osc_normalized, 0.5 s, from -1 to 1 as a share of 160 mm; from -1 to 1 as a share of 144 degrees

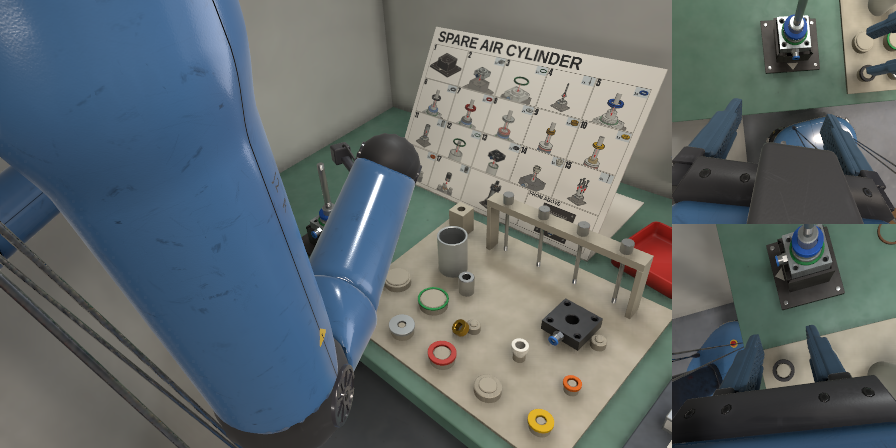R 421 30 900, 11 49 -86, 98 -21 0, 50. L 353 203 955, 46 -19 -86, -39 -92 0, 94. Base. Camera -8 -416 1431, 53 58 -61, 64 -75 -15

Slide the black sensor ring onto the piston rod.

[-0.122, -0.184, -0.274, -0.002, 0.001, -0.029, -0.06, 0.000, 0.000, 0.000, 0.000, 0.000, 0.000, -1.00, 0.000, 0.000, 0.000]
